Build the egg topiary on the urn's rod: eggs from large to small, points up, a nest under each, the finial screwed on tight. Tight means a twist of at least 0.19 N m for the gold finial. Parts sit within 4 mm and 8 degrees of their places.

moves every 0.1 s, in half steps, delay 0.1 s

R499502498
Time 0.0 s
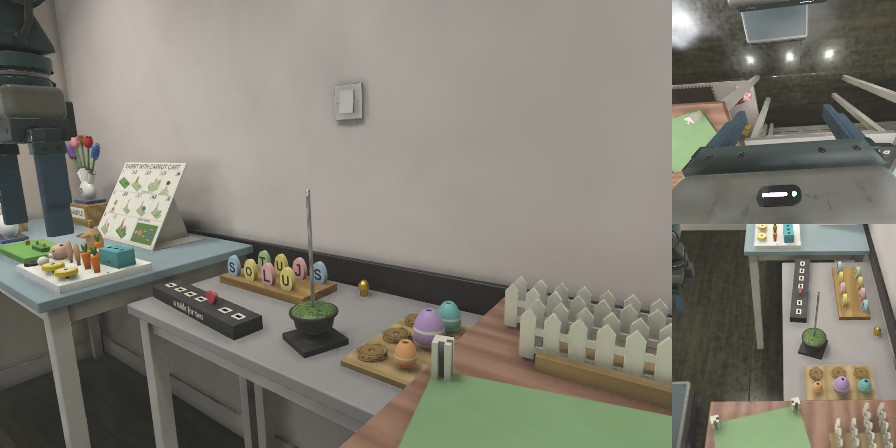C512 R427520354500600500422500562110e376468277

B503500502
B510500507
B521500516
B533501524
B542501532
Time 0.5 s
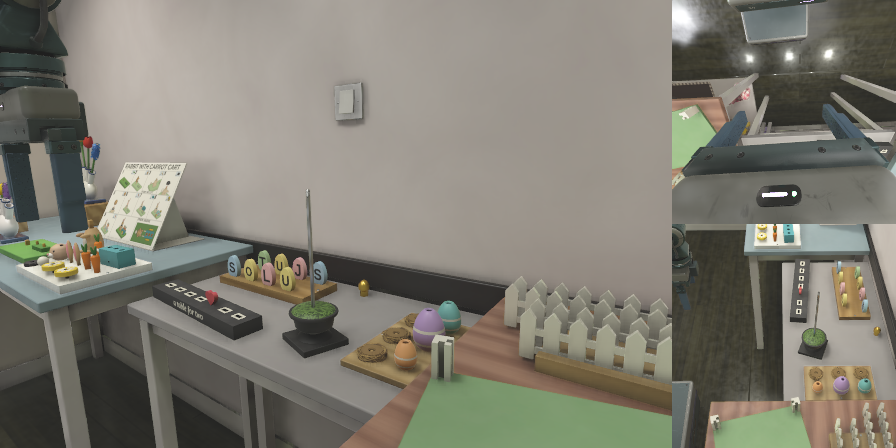C512 R427520357500600500420500561110e378468280

R510504515 B550502538
B558502541
B564503545
B567503548
B570503549
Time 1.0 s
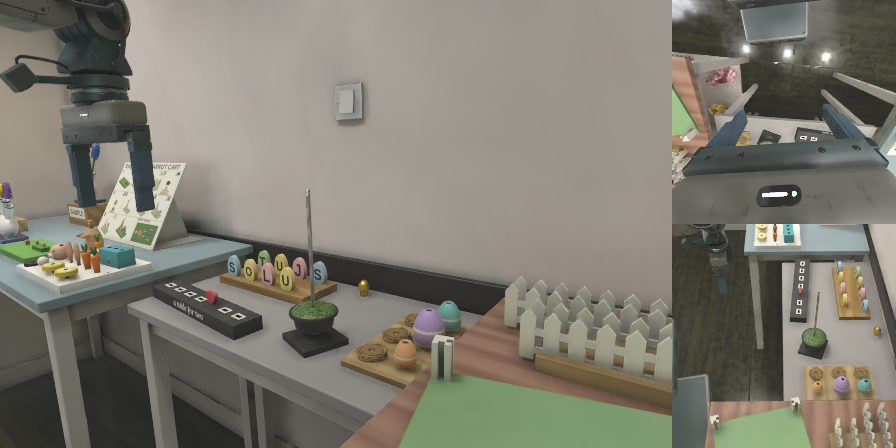C512 R429521391500600500412500547110e393468307

B570503549
B569503549
B566503547
B561503543
B554502538
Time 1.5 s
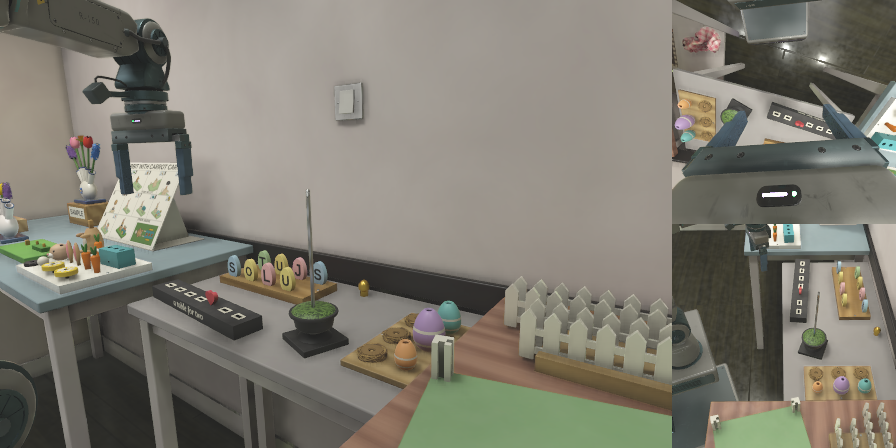C512 R426521430500600500405500531110e405468341

B547502532
B538501526
B528501520
B517501511
hold
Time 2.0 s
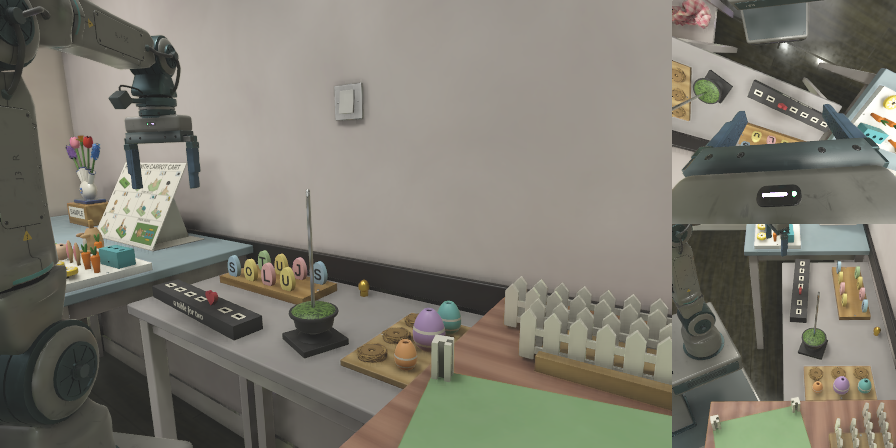C512 R421521452500600500402500521110e410468364

hold
hold
hold
hold
hold
R512508490503506497500 B500500500
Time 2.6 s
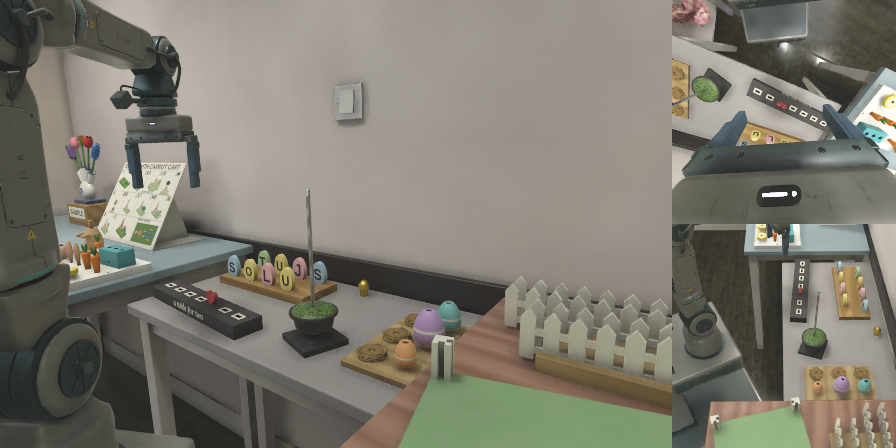C512 R421521453500600500402500521110e410468366

R529518479505512496492
R551530461508522491500
R569542448511528488494
R578546441513532487500
R581548438513534487494
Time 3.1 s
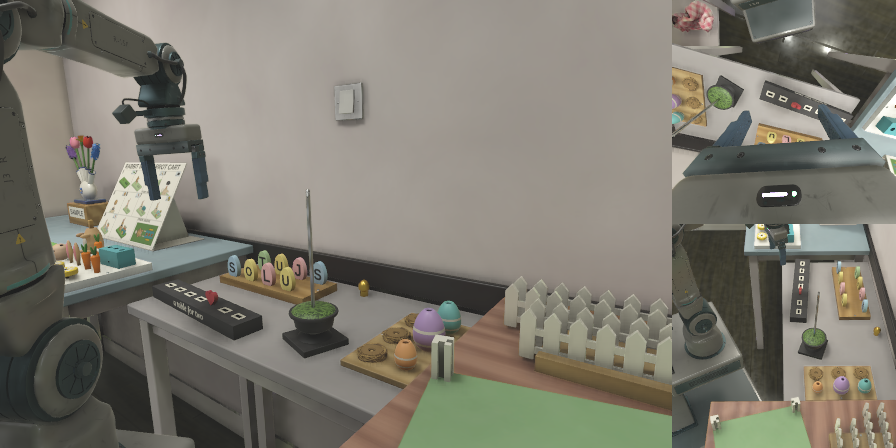C512 R430527446506600505406504535097e409469356

R581548438513534484500
R580548436513534484494
R581548438514536486500
R582550440513536487495
R583550444513534487500
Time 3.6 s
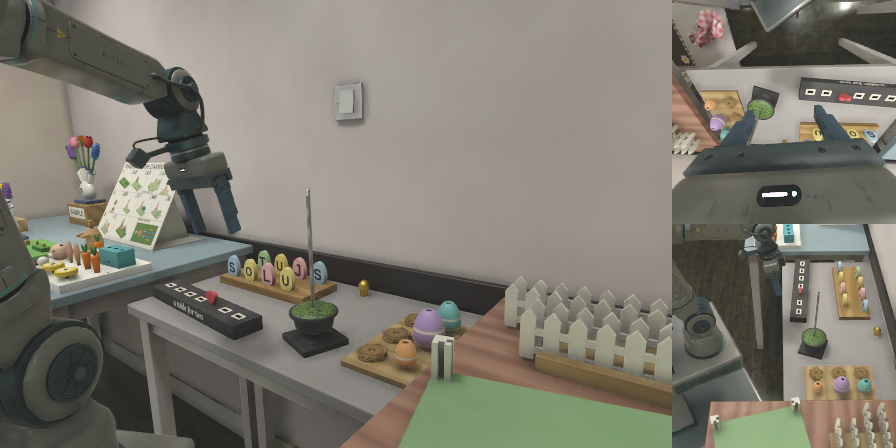C512 R452540429521597513423509563085e403471342

R586552450513534484496
R588556456513534484500
R592560463511534485497
R593562475513534487500
R594564485513532487500
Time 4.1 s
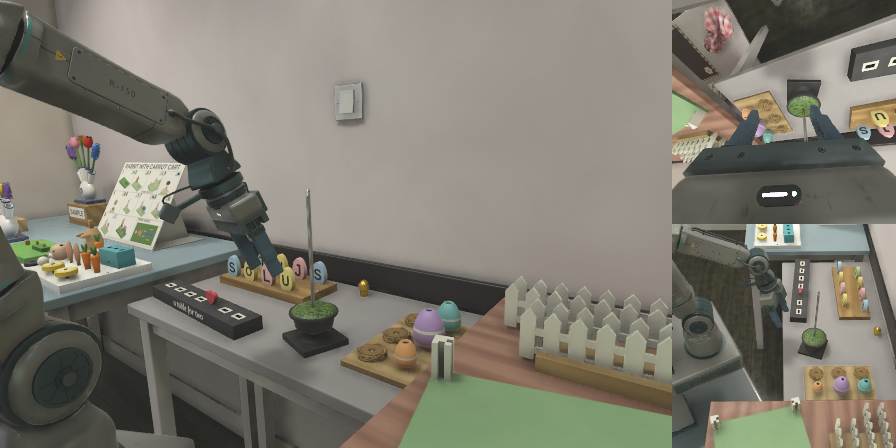C512 R474554416537592515447508584073e400472343

R596566496511532485500
R596568506511530485497
R592568517511528488500
R587566524510526490500
R575558528508522491500
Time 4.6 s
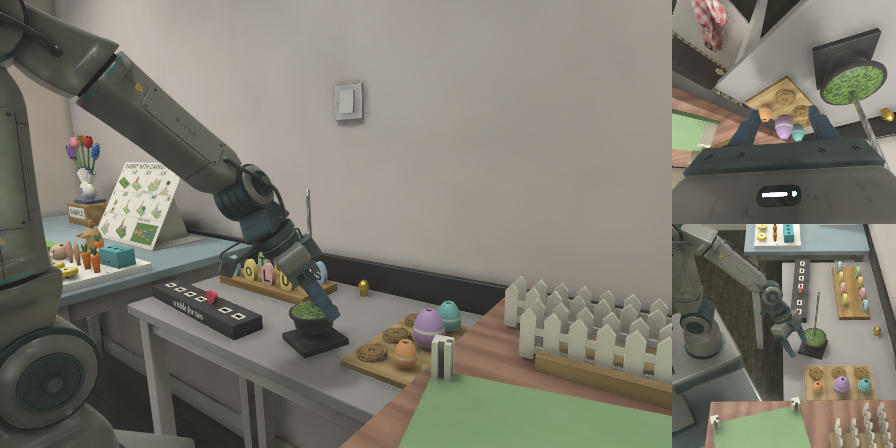C512 R499572415551585511473503596070e413468366

R559546527508516494500
R539530519506510495500
R524516514
R509506508500502497500
hold
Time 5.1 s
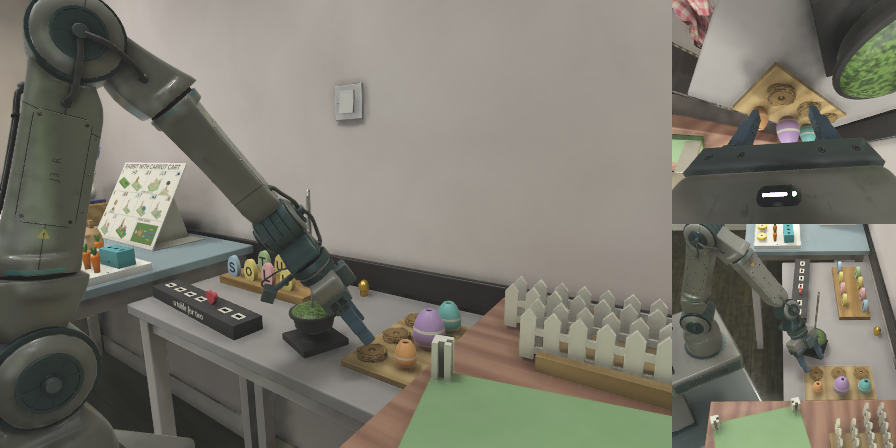C512 R512582420556582509486499599070e427471381

hold
hold
R504512499
R510526497
R515536496
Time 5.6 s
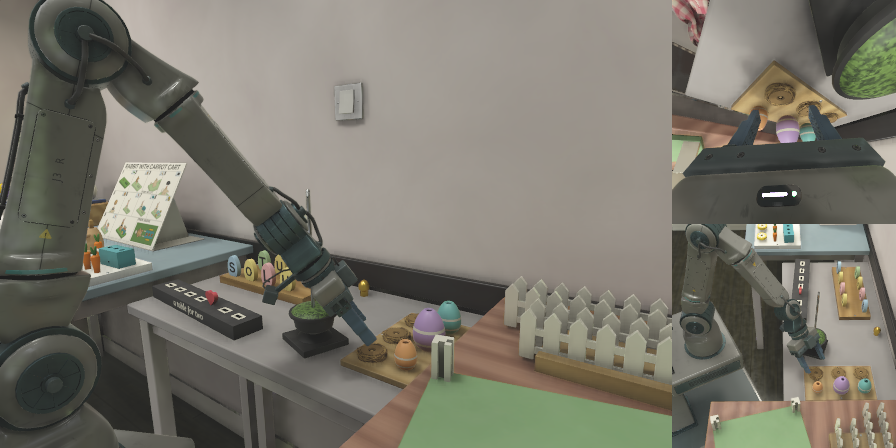C512 R513583420557582508486499599070e428472383

R516538497
R512530498499500498500
R507520499
R503508500
hold
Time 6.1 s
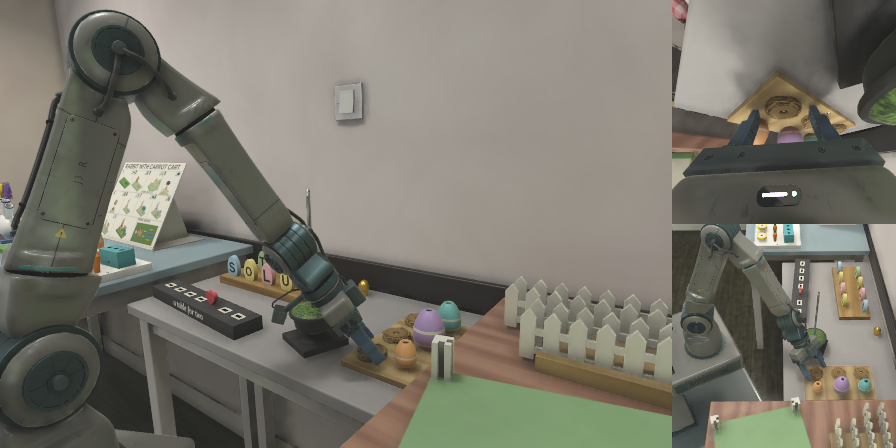C512 R516591420558581508486500599070e432475391

hold
hold
R500500500500500500473
hold
hold
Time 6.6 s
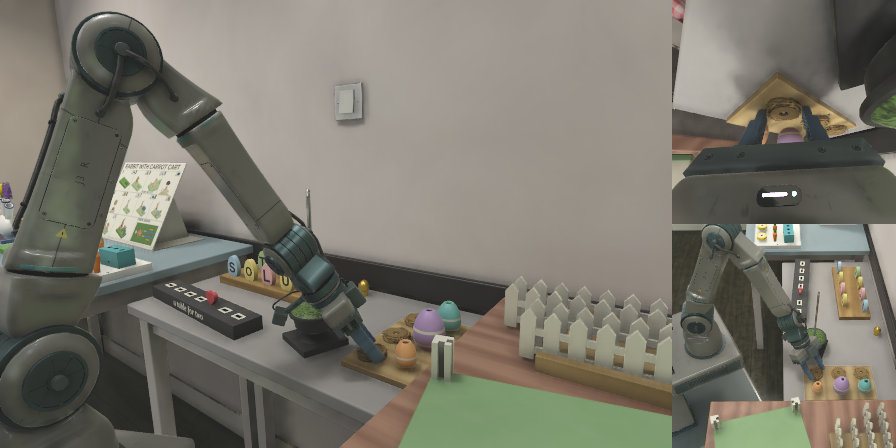C512 R516592420558581508486500599050e433475391

hold
R500500500500500500492
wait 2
R500480500
R500456500
R499426498
R495406497500496500500
R479394494500490500500
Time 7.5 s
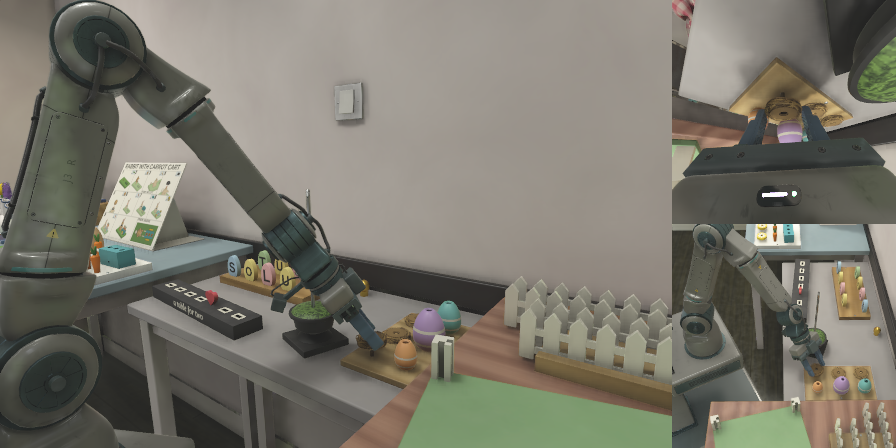C512 R516583420558581508487500599050e429472384

R468392493500482500500
R467390498500476500500
R472390507498472501500
R478390518498472501500
R482390525500472500500
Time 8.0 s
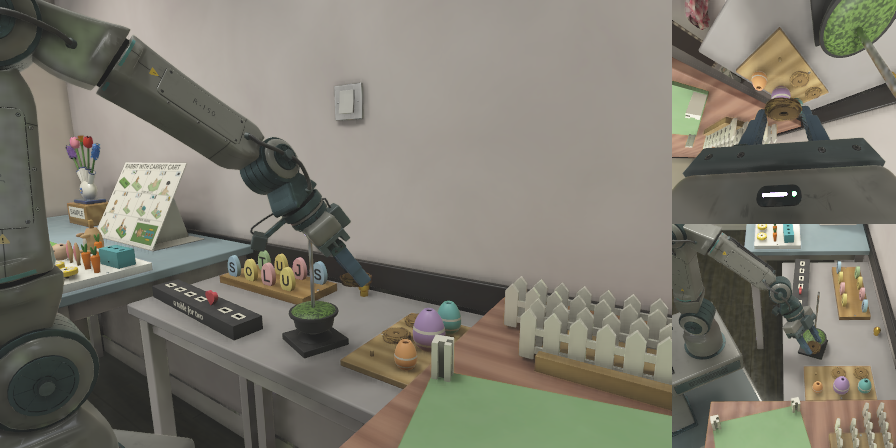C512 R509555419556581517471500596050e411468364

R485390528500472500500
R486390530500470500500
R482392535500470500500
R475398542500470500500
R457420554500472500500
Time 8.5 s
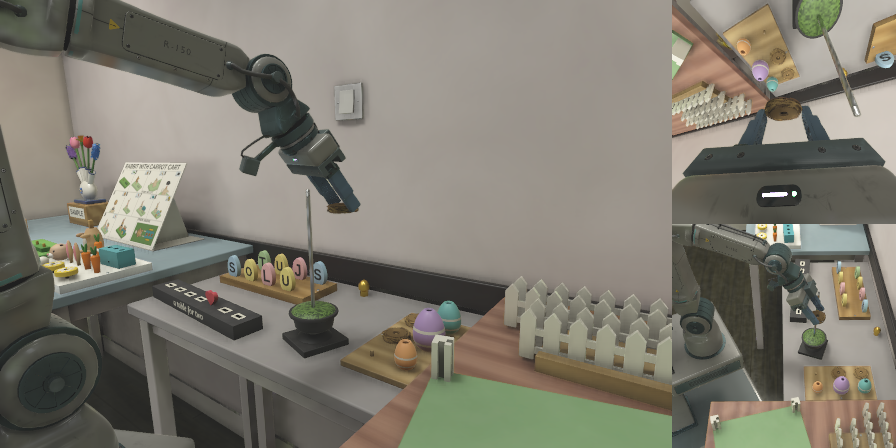C512 R505526427549581531447500585050e406469356

R440446563500476500500
R436480558500482500500
R448506543500488500500
R471520524500492500500
R489520509
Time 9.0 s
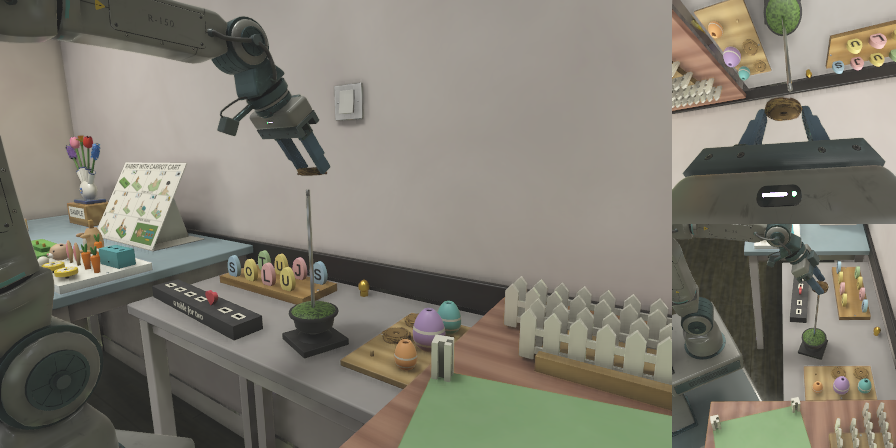C512 R491514441542581540432500573050e405469354

R498514501
hold
hold
hold
R502508499
R502518499
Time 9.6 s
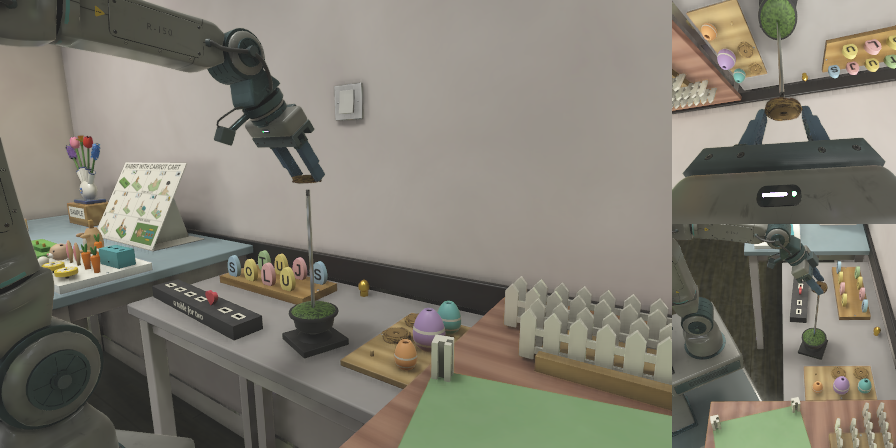C512 R490517442542581540430500572050e405469354

R500522500
R500524500
R500534500
R501550502
R501570502
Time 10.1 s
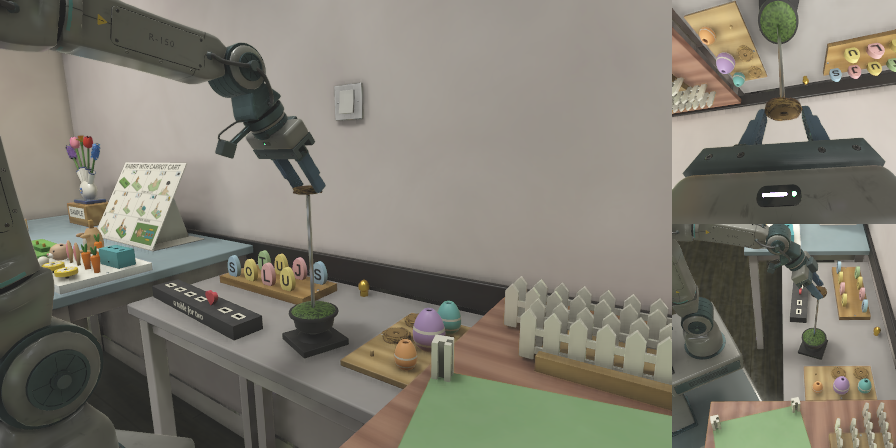C512 R490524442542581540430500572050e405469354

R500588500
R500596500
R500596500
R502596499
R500598500
